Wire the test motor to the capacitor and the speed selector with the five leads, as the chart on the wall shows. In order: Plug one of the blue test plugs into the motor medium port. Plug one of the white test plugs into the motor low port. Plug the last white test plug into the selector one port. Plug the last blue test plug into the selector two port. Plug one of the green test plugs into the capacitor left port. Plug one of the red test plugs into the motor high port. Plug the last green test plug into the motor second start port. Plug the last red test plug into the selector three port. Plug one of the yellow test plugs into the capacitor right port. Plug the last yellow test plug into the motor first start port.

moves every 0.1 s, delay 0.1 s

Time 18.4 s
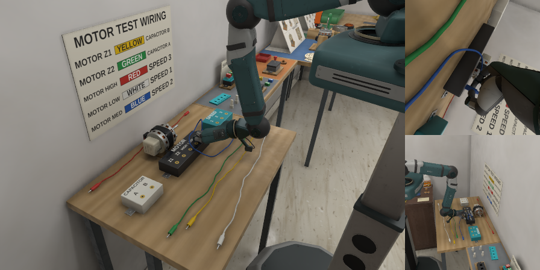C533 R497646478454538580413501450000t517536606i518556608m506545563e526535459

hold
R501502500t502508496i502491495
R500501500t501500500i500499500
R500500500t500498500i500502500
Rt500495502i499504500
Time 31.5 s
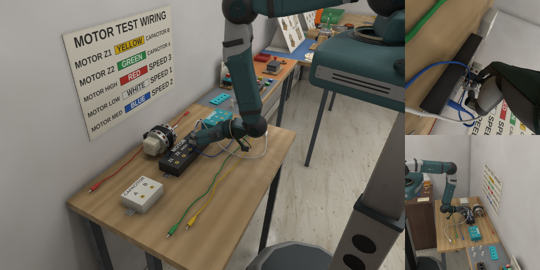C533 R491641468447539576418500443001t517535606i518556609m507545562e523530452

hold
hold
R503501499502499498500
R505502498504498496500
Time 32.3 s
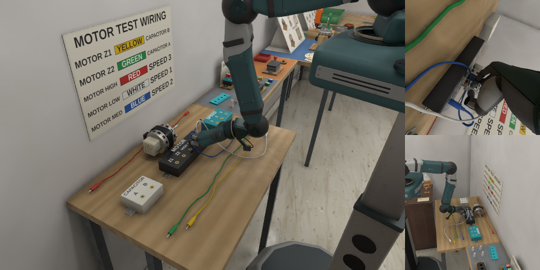C533 R492642468447538576419505441001t518535606i519556608m507545562e523531451

R500504500
R500504500
Ri501493496
Rt502508496i501492495
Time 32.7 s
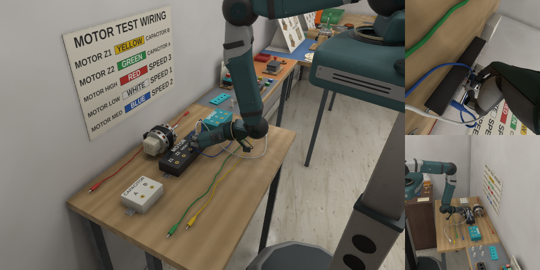C533 R492643468447538576419505442001t517535606i519557608m507545562e523532451

Rt502509496i502490495
Rt502511495i502489494
Rt502513494i502487493
R501499500t502513493i501487491
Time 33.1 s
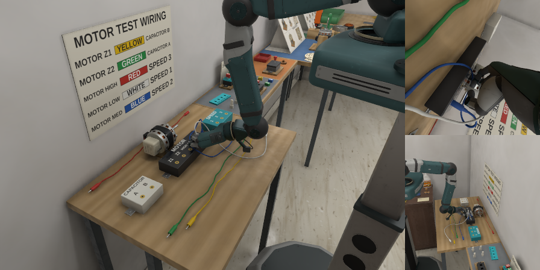C533 R492644468447538576419505442000t517535606i520556609m507545562e523532451

R501496500
R500494500t503511494i502488492
R500495500t502508496i502492495
Rt501506497i501494496
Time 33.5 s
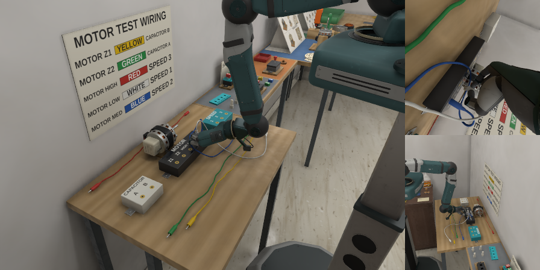C533 R492642468447538576419505442001t518535606i518556609m507545562e523530451

Rt501506497
hold
hold
R499501501
R497502502
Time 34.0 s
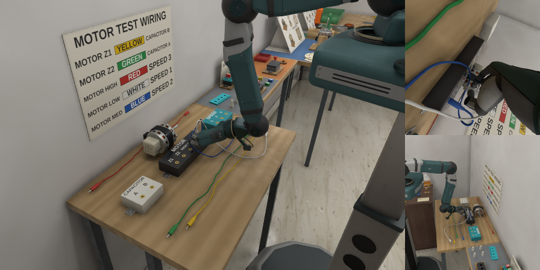C533 R492642468447538576419505442001t518535606i518556609m507545562e523530451

R498502501
R500503500
R500503500
R500503500
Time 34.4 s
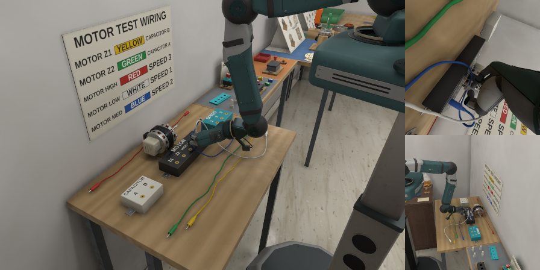C533 R491643468447538576419505442001t518535606i518556609m507545562e523531451

R500503500
R500503500
hold
hold
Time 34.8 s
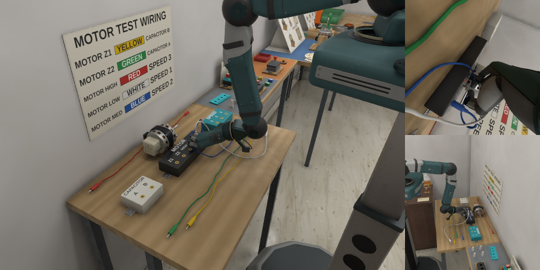C533 R491644468447538576419505442001t518535606i518556608m507545562e523532451

hold
R500502500t501508496i502492495
R501503500
R501504500t501510495i502490494
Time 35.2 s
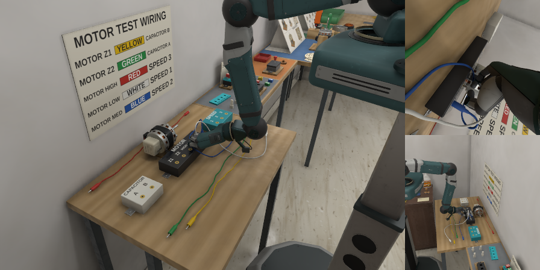C533 R491644468447538576419505442001t518535606i519557608m507545562e523533451

R501504500t501511494i502489493
R501505500t502513493i502487492
R501505500t502515492i503485491
R503505501t502516491i502484489
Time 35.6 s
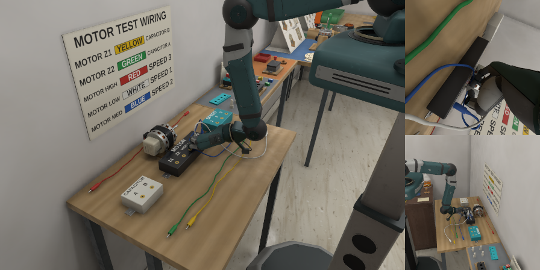C533 R491645468447538576419504442000t517536606i520557609m507545562e524534451

R503505501t503517490i502482488
R502505501
R501506500
R502506500500500499500
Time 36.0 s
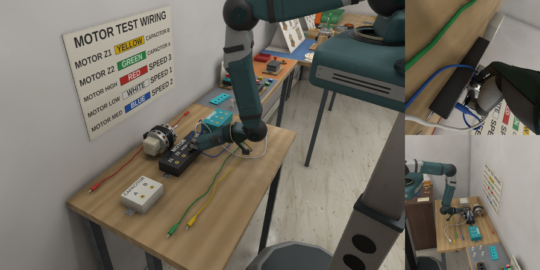C533 R491646468447538576419504442000t516536606i519557609m507545562e524535451

R502507501
R502507501
R502507500
hold
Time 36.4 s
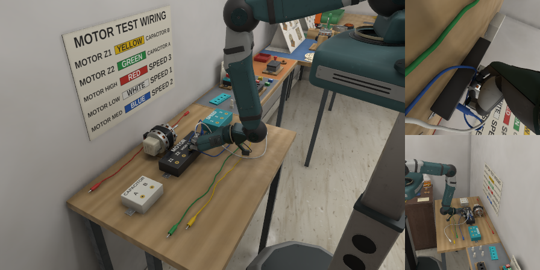C533 R491647468447538576419504442000t515536606i519557609m507545562e524535451

hold
hold
hold
R501503500t505516491i503483489m500500501
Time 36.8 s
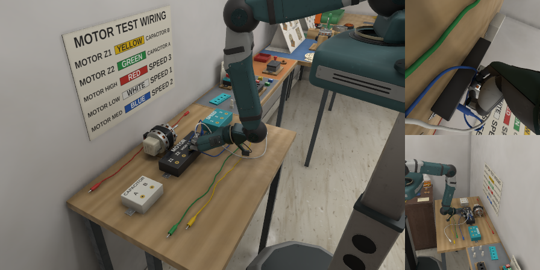C533 R491647468447538576419504442000t515536606i519557609m507545562e524536451

R501501500t504508496i502491493m500499505
Rt503498500i500502498m500499509
R501501500t503493502i499507499m500501508
Rt502492502i498508499m500500506
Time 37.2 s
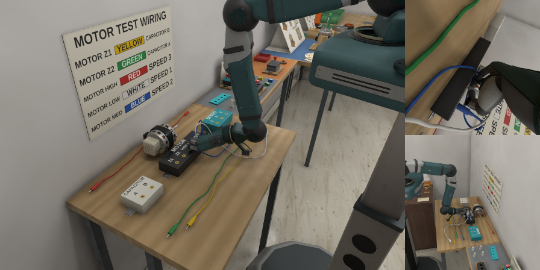C533 R492647468448538576419505442002t517534606i519559607m507544570e524535451

Rt501494501i498508500m500500504
Rt500498499i499504500
Ri500500501
Ri500498500
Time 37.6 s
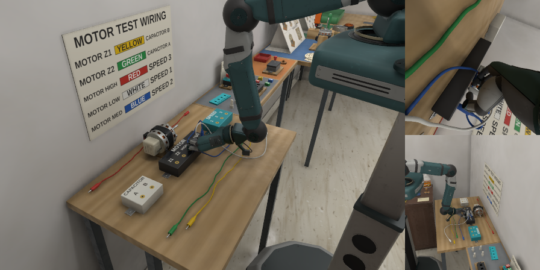C533 R492647468448538576419505442011t518529606i517566608m507544574e524535451

Rt500501500i500498500
R500498500500500502500
R500495501501500504500
R500494501501500504500
R500495501500501504500
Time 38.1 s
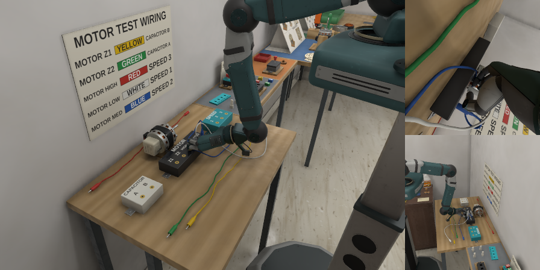C533 R492646468446536577419503442009t518530606i518564608m507544574e524536451

R500497501
R500499500500500501500
hold
hold
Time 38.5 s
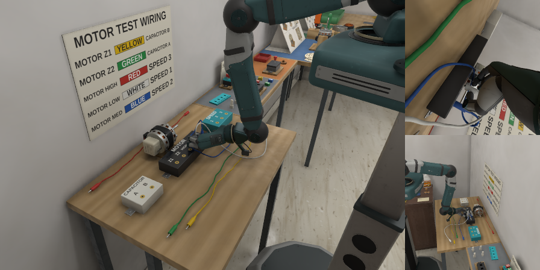C533 R491645468446534577418500442009t518530606i518564608m507544574e524536451

Rt500504500i501495500
hold
Ri501495500
Rt500502500i501495500
Rt500502500i500495500
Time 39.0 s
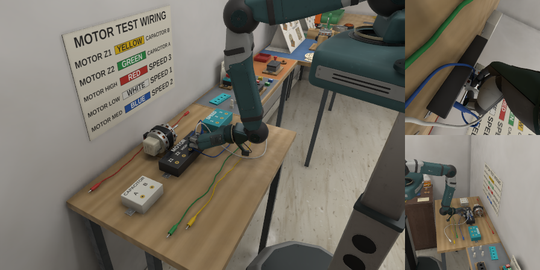C533 R491645468446534577418500442003t518534606i519559608m507544574e524536451

Rt500502500i500497500
Rt500500498i500498498
Rt500505496i501494496m500500498
Rt501510494i502490493m500500497
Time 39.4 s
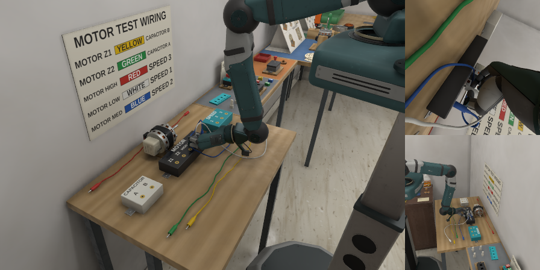C533 R491645468446534577418500442001t518534606i519557608m507544574e524536451

Rt501511495i502490494
Rt501512495i502488494m500500497
Rm500500497
R501500500i502487493m500500497
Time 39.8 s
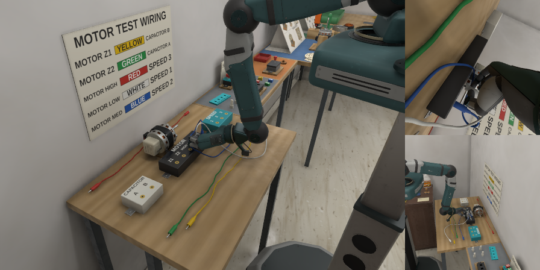C533 R491644468446534577418500442000t518536606i521557608m507544570e524536451

Rt501512494i498486491m500500497
hold
Ri502486491m500500497
hold
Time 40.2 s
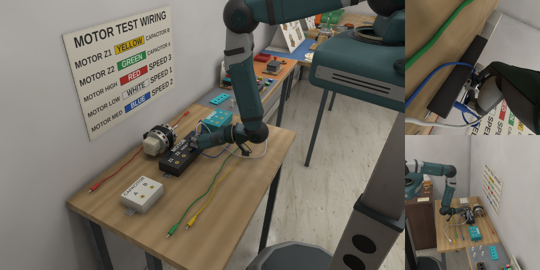C533 R492645468446534577418500442000t517536606i518556609m507544567e524536451

R500497500t503516491i504483489m500500497
R500494500t503517490i503482488
R500494500i502482487m500501498
hold
